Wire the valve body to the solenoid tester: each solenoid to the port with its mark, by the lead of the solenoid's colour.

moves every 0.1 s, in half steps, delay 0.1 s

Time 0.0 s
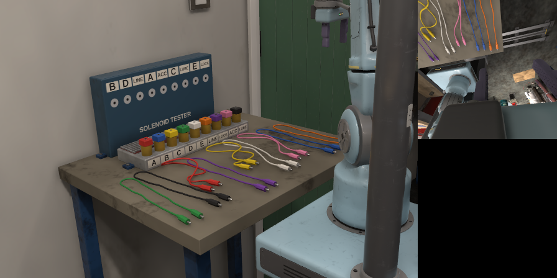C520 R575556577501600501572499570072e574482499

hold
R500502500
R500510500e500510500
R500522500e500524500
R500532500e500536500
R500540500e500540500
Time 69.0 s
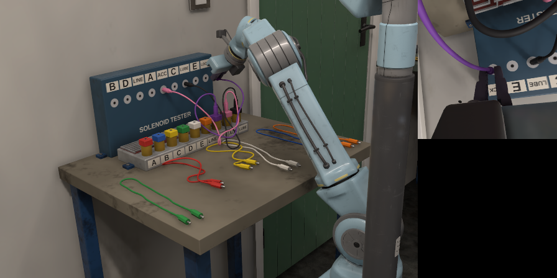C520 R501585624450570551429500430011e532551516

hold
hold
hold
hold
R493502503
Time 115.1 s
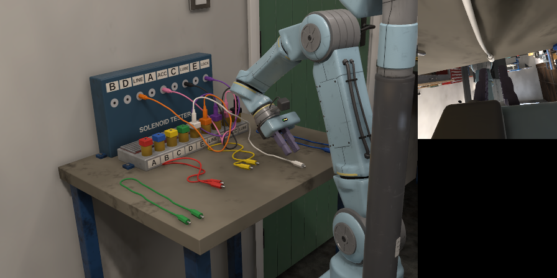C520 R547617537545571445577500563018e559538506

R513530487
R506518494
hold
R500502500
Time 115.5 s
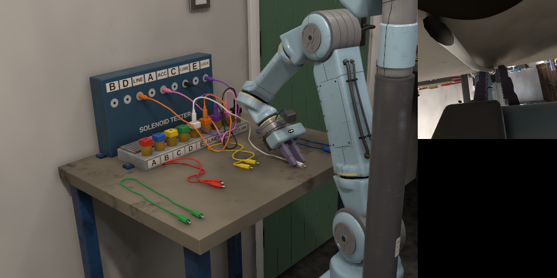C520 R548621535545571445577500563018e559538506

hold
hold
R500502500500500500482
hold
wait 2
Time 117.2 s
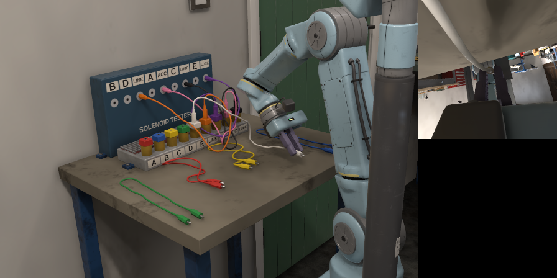C520 R547610538538577448586492551011e562536500

R484430551552570493500
R481428559558578495500
R475428565557582496500
R467434569548586503500
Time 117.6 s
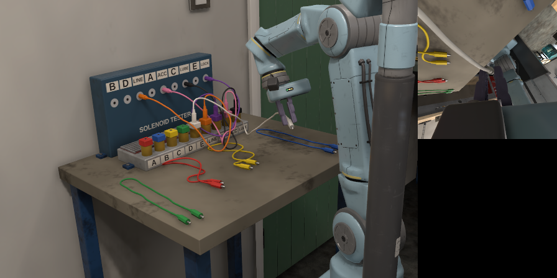C520 R543595550518593468597479492011e566534493

R460434577542590508500
R456440579535588516500
R452442581533588519500
R451450580528584523500
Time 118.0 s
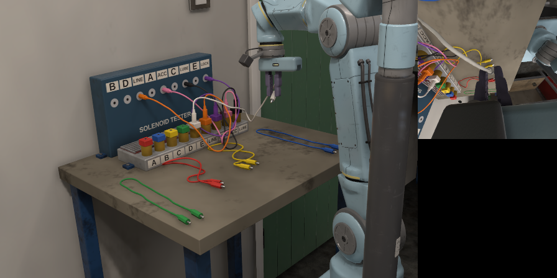C520 R535581567495600492571498430011e566534495

R446452584523586527500
R441462583518584531500
R435472582514582538500
R431480581509580544500
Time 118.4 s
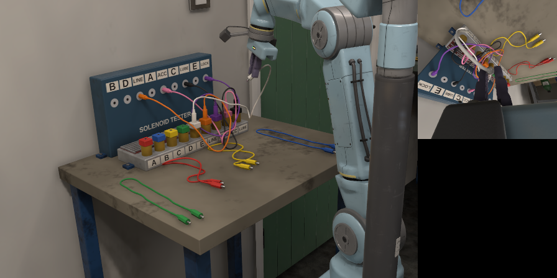C520 R520571587471594519504522402011e562536501

R429490580506578547500
R428500578503576550500
R429516573500572555500
R432534568497566556500
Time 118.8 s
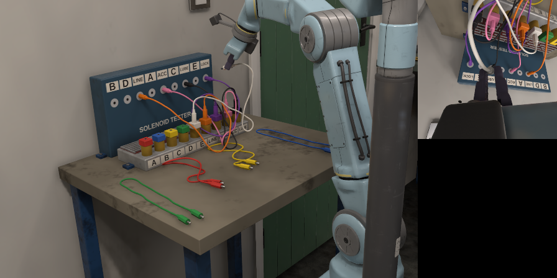C520 R507571602457581539452516414011e557538506

R438550560498550544500
R449556550498532529500e478516531
R460554541499514513500
R471546534500506504500
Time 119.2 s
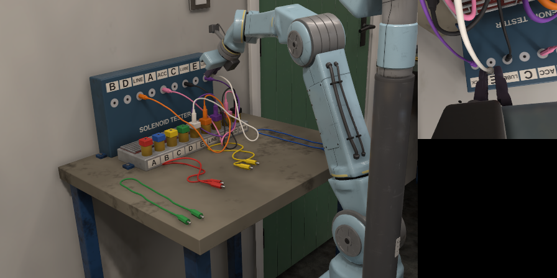C520 R496581614450571551429500430011e552542512

R477530521
R487512513
R494504506
hold
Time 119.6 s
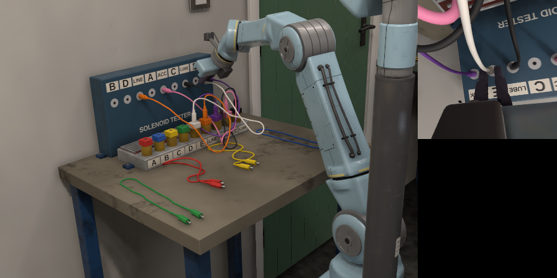C520 R493585617450570551428500430011e549544516

R500500500
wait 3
R496500502
R491500506
R490500508
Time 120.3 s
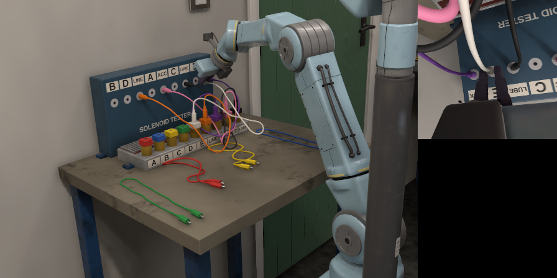C520 R492585618450570551428500430011e548545517

R490500508
R489502510
R488500511
R487500513
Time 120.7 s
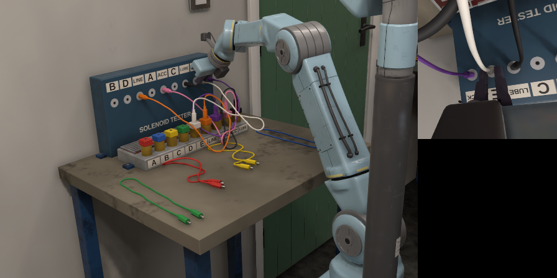C520 R490585619451571551428500430011e547546519

R485500516
R485500516
R487500513503500502500
R491500511
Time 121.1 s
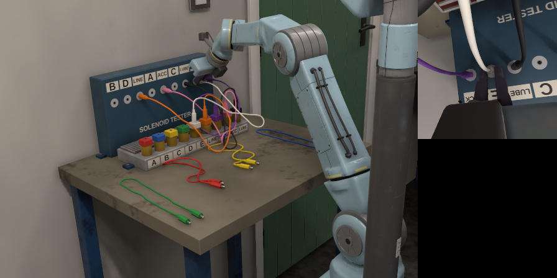C520 R489585620451572550429500430011e546547520

R494500506
R498500503
R499500502
R500500500
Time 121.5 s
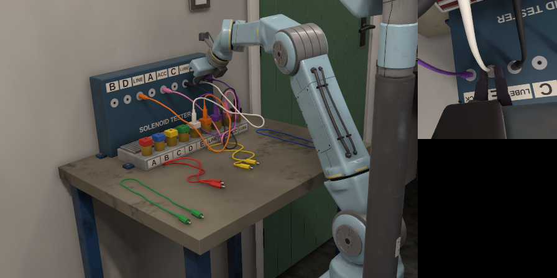C520 R489585620450571550429500430011e546547519

hold
hold
R500500500500500500510
hold
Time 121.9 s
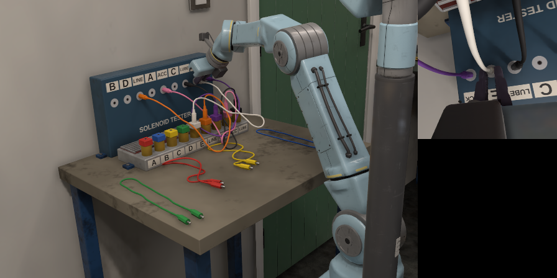C520 R489585620450570551429500430012e546547519

hold
hold
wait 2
R500498500
R504496498
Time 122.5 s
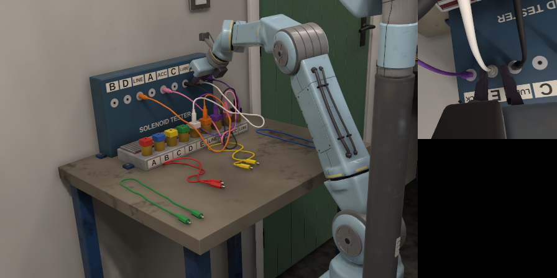C520 R489585620450570551429500430022e546547519

R512484489
R521472475499496497500
R524462449501484487500
R519462422502470475500
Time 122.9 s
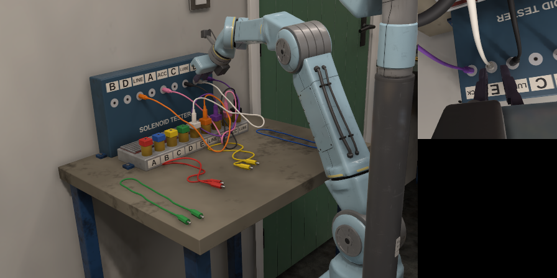C520 R492581616450571550430501428022e550543514

R504472395503452459500
R488488378503436447500
R478500369502424442500
R476506363499418442500
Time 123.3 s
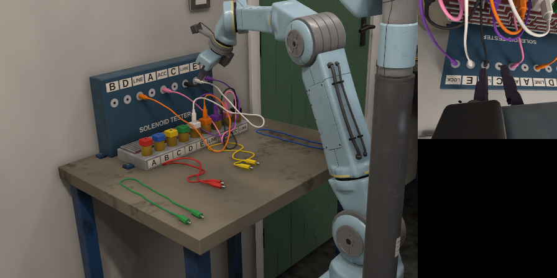C520 R492576593459585533467520408022e552539504

R475514362494414446500
R476516361488410452500
R474520364482408458500
R473524361479406463500
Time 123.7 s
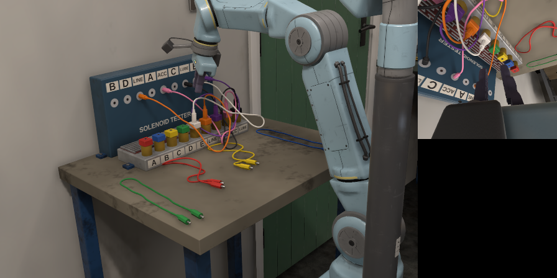C520 R487579564481598509536515408022e550538499

R475530362475408469500
R476534363468408477500
R475538365460408481500
R476540368457410486500
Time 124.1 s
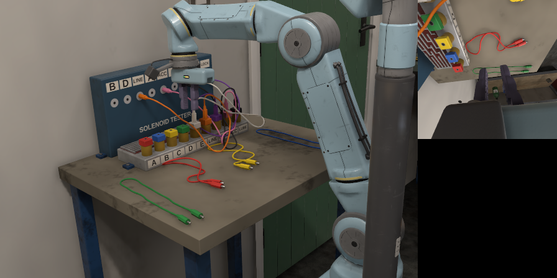C520 R481585535505598483587488453022e545539498

R475544369454416494500
R476548368449418498500
R479548374446424503500e455524521
R478550379442428505500
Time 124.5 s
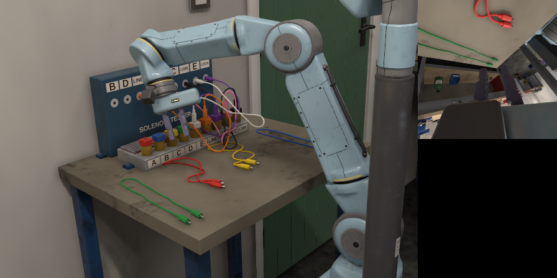C520 R475595507527588460596479519022e536543500

R484548392446438506500
R489540414459454504500
R498530441473470504500
R502520468487486501500
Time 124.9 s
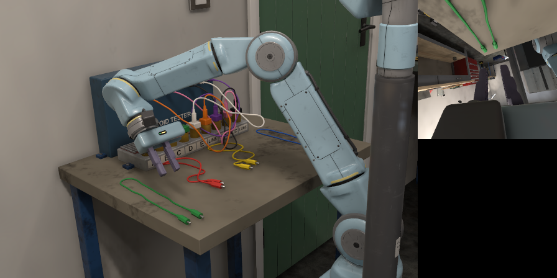C520 R472605485544572446579497561022e527548503

R504510486
hold
R500500500500500500500
hold
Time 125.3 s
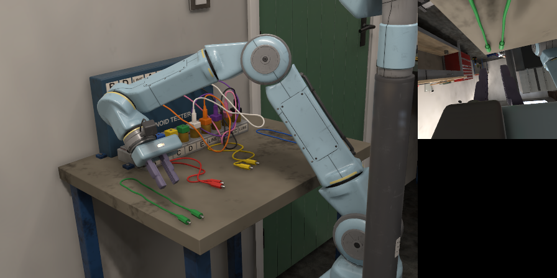C520 R472607482546571446577500564022e527548503

hold
R501504498500500500497
R505510492
R515526476500502500500
R524542463
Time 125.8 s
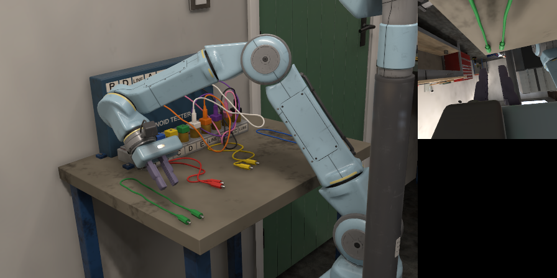C520 R473608481546571446577500564019e527548502

R526548460
R524548466502502501500
R519540479
R511528490
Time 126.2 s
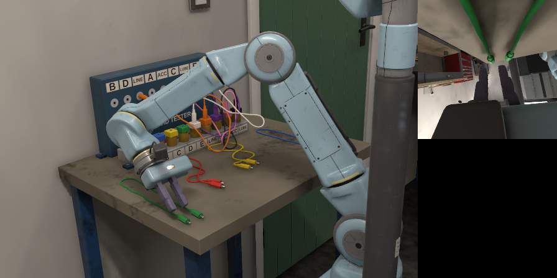C520 R478618473544571445578500563019e528546498

R504516498
R503506499
hold
R500500500
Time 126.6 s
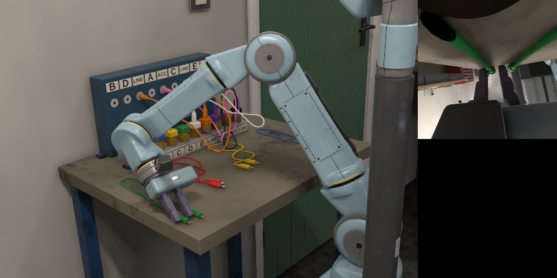C520 R479621472544571445578500563019e528546498

hold
hold
R500500500500500500481
hold
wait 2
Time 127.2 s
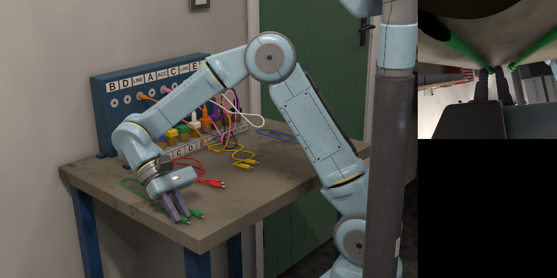C520 R479621472544571445578500563012e528546498

hold
hold
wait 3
R500494500
R501480503499498502500
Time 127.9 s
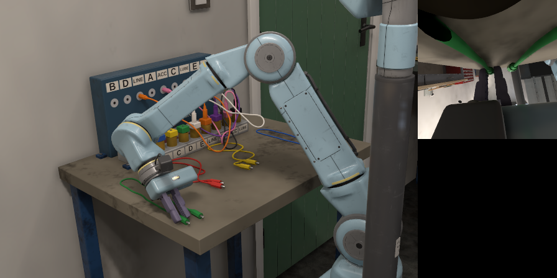C520 R479621472544571445578500563011e528546498

R505466508501494506500
R515452524504484519500
R526442545510470535500
R538438570516454553500
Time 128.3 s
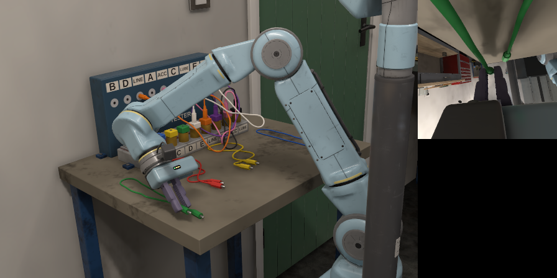C520 R482611478540579454569508572011e538541495

R545442589519442562500
R549444605524434563500
R543448614529428559500
R541448621535424553500
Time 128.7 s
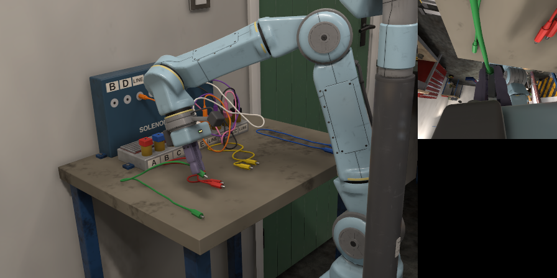C520 R491600496518596479529516595011e560533483

R534448627538426548500
R520448632542430542500
R503450631545440537500
R486454636548452536500
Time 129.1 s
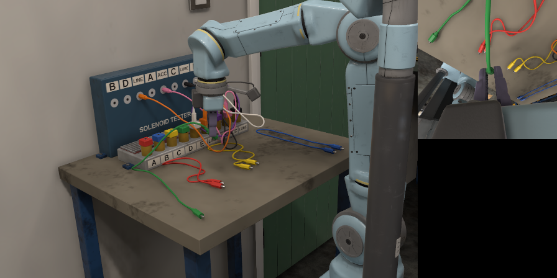C520 R497589523489599510474487596011e571532473

R472458632547470535500
R454468618535498537500
R445474607521522545500
R444486583503542547500
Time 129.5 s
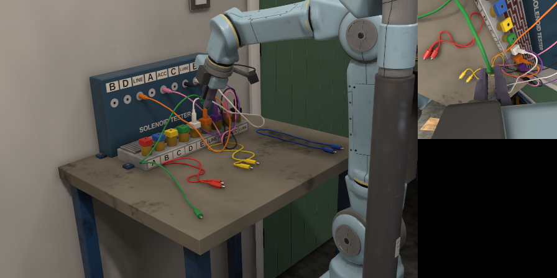C520 R491580549462586535470453583011e570532477

R450496563491554547500
R454504549483558544500
R461512542475560543500
R468516534469564544500
